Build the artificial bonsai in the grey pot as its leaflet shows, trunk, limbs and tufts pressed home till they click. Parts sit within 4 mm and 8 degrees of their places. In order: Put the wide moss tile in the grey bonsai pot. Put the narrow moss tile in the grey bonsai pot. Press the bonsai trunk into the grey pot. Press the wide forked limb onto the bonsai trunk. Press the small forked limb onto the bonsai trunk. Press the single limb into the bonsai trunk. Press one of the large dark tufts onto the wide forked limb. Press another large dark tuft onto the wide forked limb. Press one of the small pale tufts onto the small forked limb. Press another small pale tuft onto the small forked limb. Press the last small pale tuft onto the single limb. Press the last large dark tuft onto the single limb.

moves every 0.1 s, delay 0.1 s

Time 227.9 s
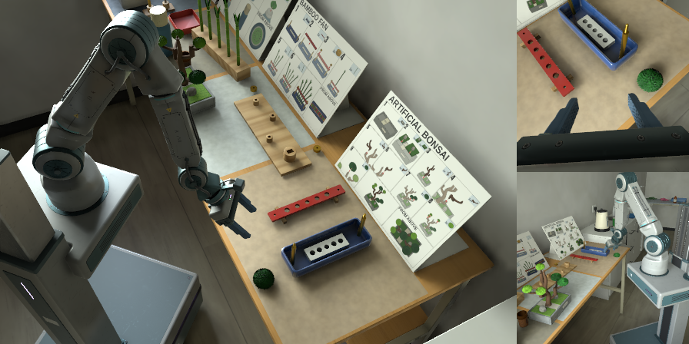C551 R496784428559580488479501402074e437654455

R507513454498511498500
R506510460499509498500
R505508470499507498500
R503506479499505499500
R502503489499503500500
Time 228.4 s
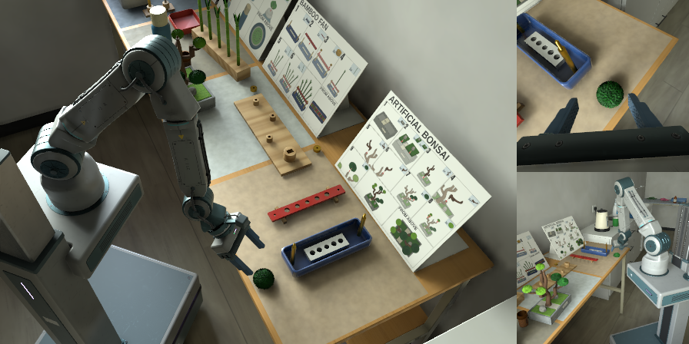C551 R499790406559577476462500408074e447663448

hold
hold
hold
hold
R502506499
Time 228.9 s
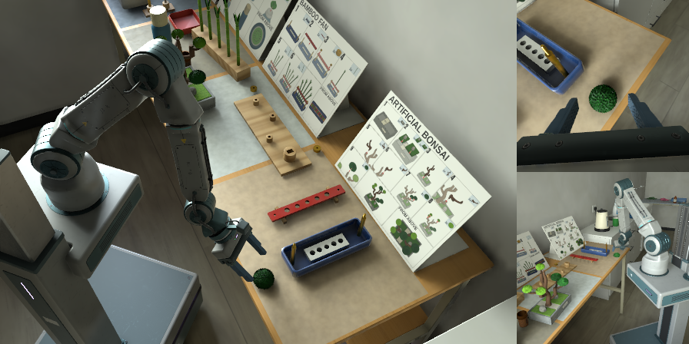C551 R499791403558577473459499409074e448664448

R505514499
R507520498501500499500
R508521498
R507519497
R506517498
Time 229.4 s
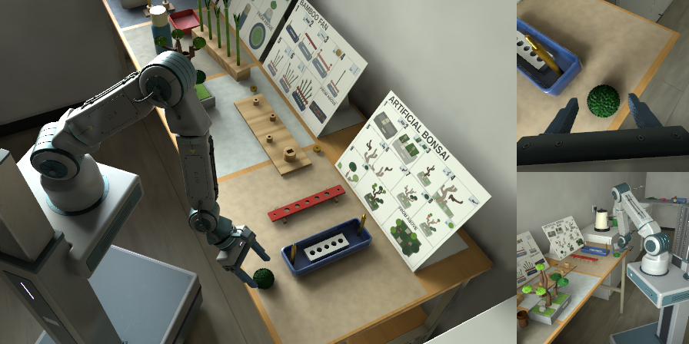C551 R502799402559576474459500409074e453670446

R505513498
R504510499
R502505499
hold
hold
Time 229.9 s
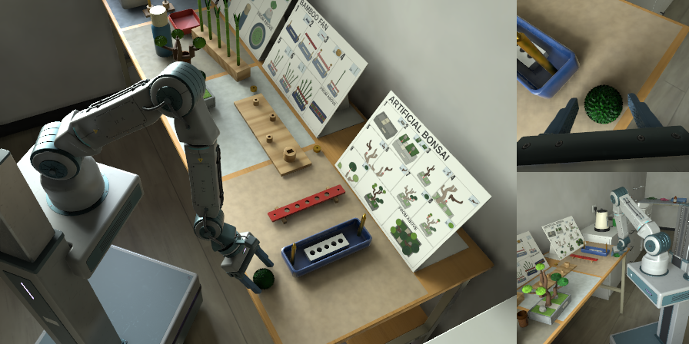C551 R504804401559576474459500409074e458677446

R500500500500500500460
R500500500500500500460
R500500500500500500460
R500500500500500500490
R500499500500500500490
R500493500500500500490
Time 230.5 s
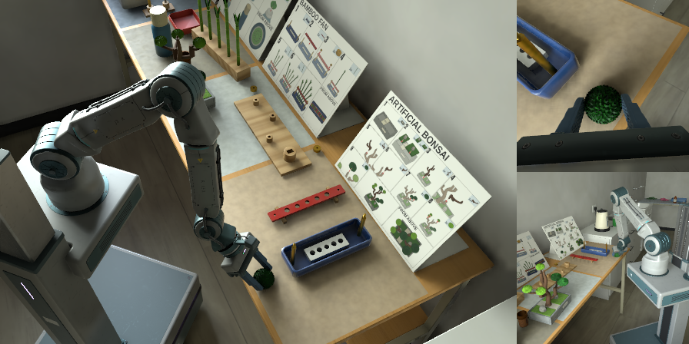C551 R504804401559576474459500409054e458677445

R499485500
R499479500
R500478500
R500486500
hold
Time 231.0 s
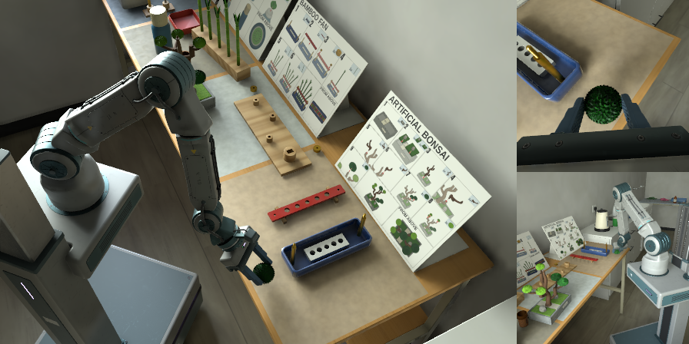C551 R504796401559576474459500409054e453670446

R500500500
hold
R499499502
R496495511
R492490522500500501500
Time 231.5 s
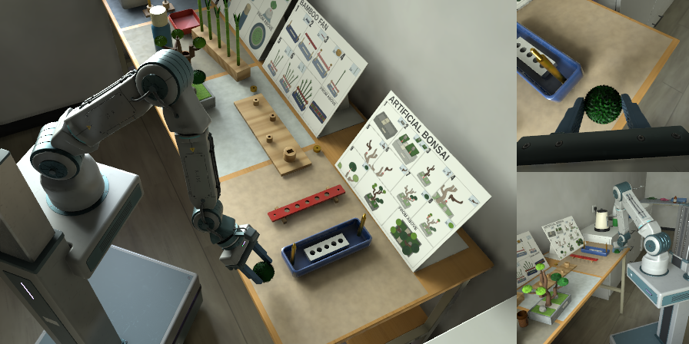C551 R504795402559576474459500409054e452669446

R487485533
R484483540501500502500
R483481546
R482479549501499502500
R481478551
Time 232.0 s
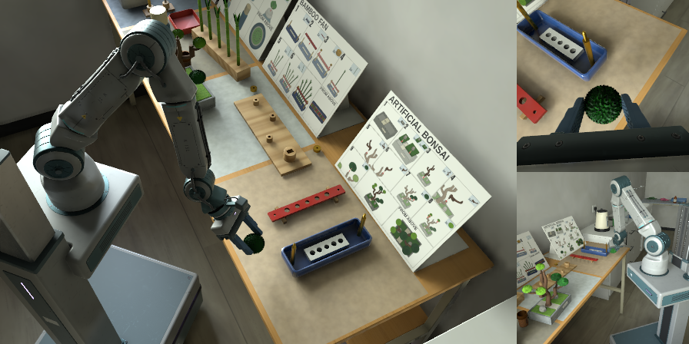C551 R497787421557578475460500409054e443660459

R480478550501499502500
R481479550
R481479550501499502500
R481479551
R481479550501498501500
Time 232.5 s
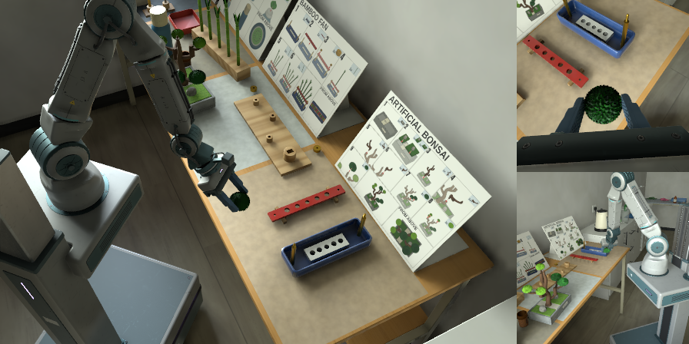C551 R487775447555580477461500408054e423649476

R482481549500496501500
R483482547500495501500
R483483548500494501500
R482483549501492500500
R482482551501490500500
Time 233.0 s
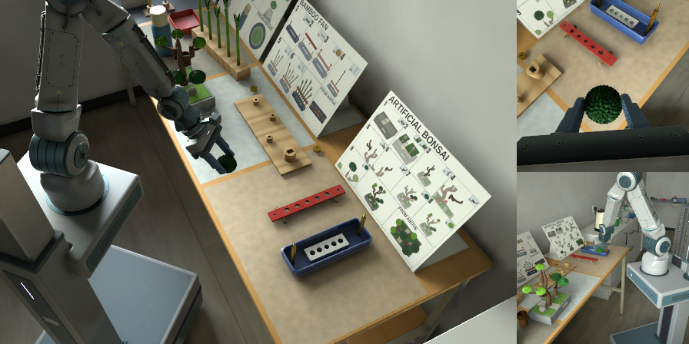C551 R478766472556581482469500405054e398646492

R481482553500489500500
R481483555500487500500
R481484555500485499500
R481484554501483499500
R480484555501482499500
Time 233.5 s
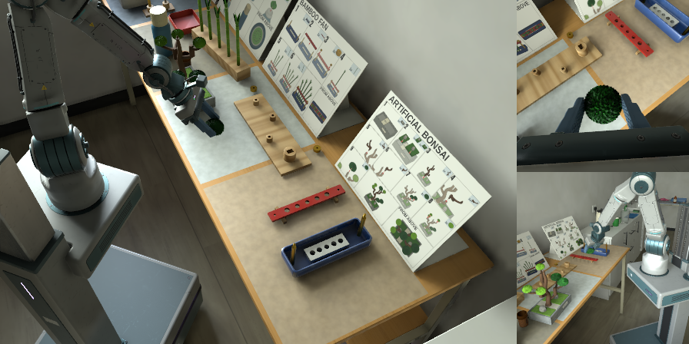C551 R469757499559581495491501400054e373648499

R480485555501481499500
R480486555500480499500
R480486554500480499500
R480485555501480499500
R480485555501480499500
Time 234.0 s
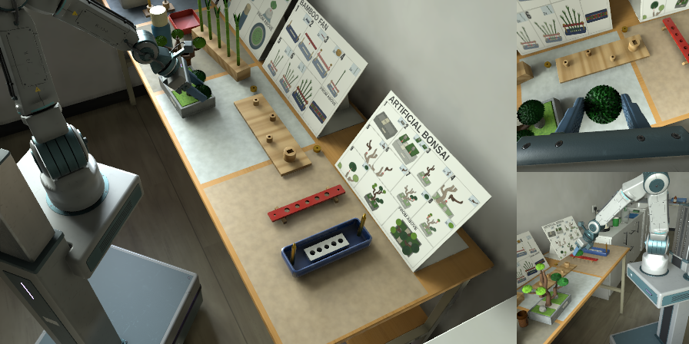C551 R459749528559580516525501403054e362647494

R480485554501480499500
R479485554501480499500
R479485554501480499500
R479485554501481498500
R479485554501481498500
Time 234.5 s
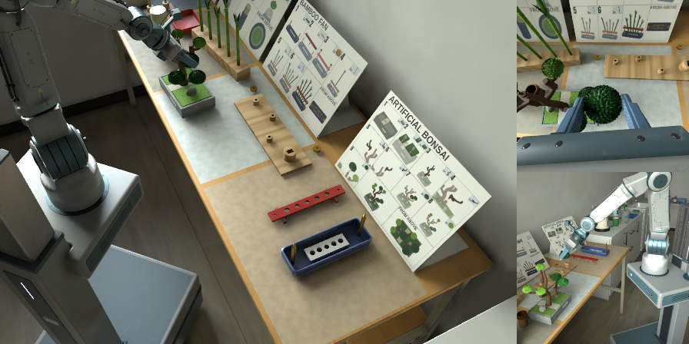C551 R449741557551578536557501418054e364644489

R478486554501480499500
R479487553501480499500
R481490549501482499500
R482494543500484499500e514504511
R487501530500488499500e511505511
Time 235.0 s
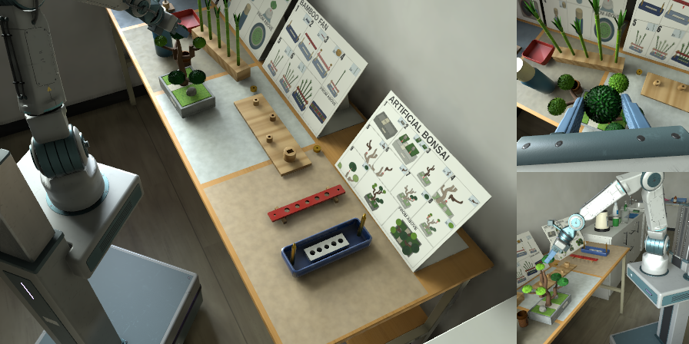C551 R439735584538577552581500441054e371644491

R493510516
R498512505501498500500
R500507501
hold
hold
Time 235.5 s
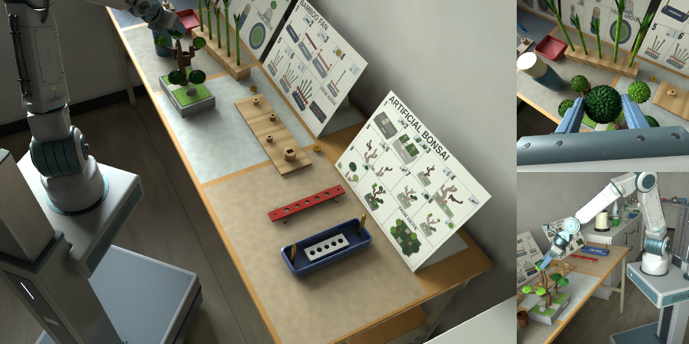C551 R436738590534576555586500448054e375646496

hold
R500502500
R500504500500499501500
R500506500
R501505500
R499506500
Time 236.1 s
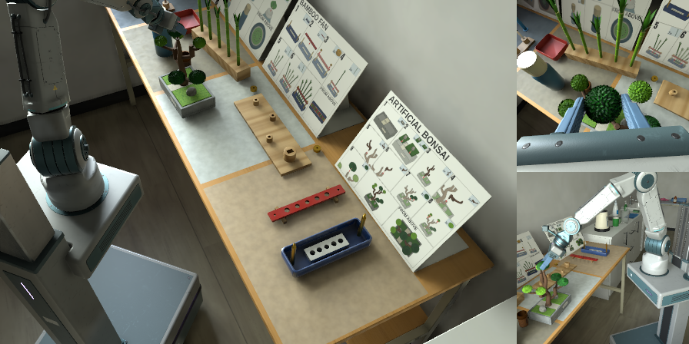C551 R436740590533576555586500449054e377646496

R500506500
R500506500
R500505500
R500505500
R500506499
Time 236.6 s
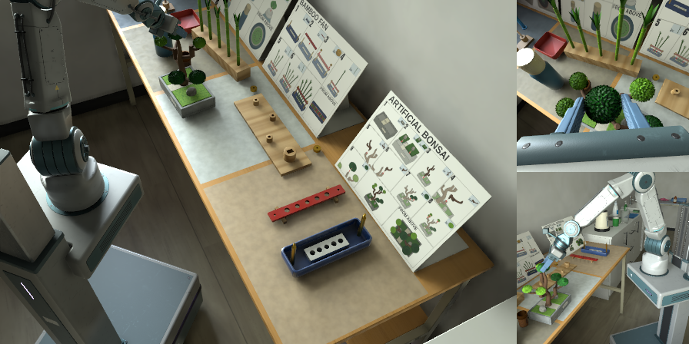C551 R436743590533576556586500449054e378647497

R500506499
R500507499
R500506499
R500506499
R499508499
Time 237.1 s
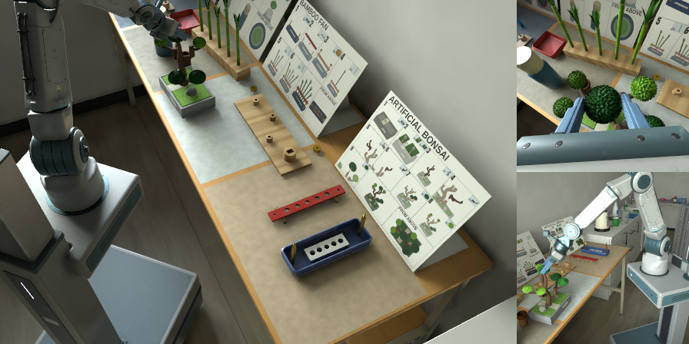C551 R436745590533576556586501449054e380647498

R499511499
R499513499498500501500
R500500500499500500500
R500500500498500501500
hold
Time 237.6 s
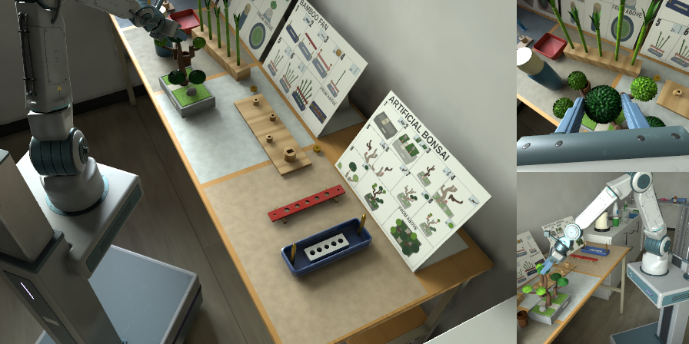C551 R436745590533575557586500449054e380647497

hold
hold
hold
R500499498499500500500
R500498498
hold
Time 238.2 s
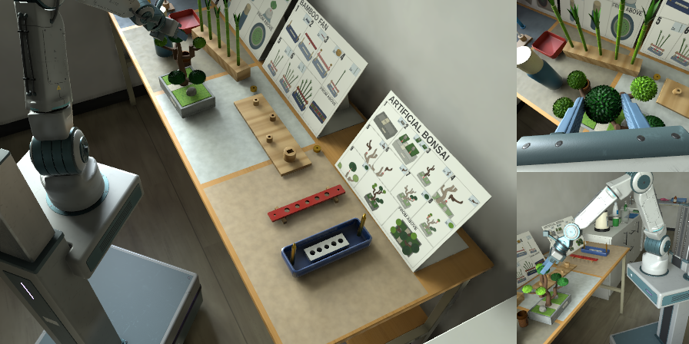C551 R436745590533576556586500449054e380647498

hold
R500499499
hold
hold
hold
R500500500
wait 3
R500500499500500500514
hold
hold
